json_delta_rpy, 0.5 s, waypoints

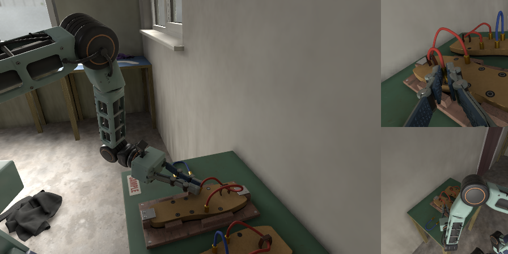R 506 226 817, 88 -45 -18, -46 -89 0, 11. Base. Camera 478 -281 1251, 3 90 -44, 100 -4 0

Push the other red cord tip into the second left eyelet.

{"arm": {"position": {"x": -6.9, "y": 3.4, "z": -24.6}, "rotation": {"roll": 0.4, "pitch": 0.9, "yaw": 0.0}, "grip": 0.00}, "base": {"forward": 0.0, "left": 0.1, "turn_left": 0.0}}
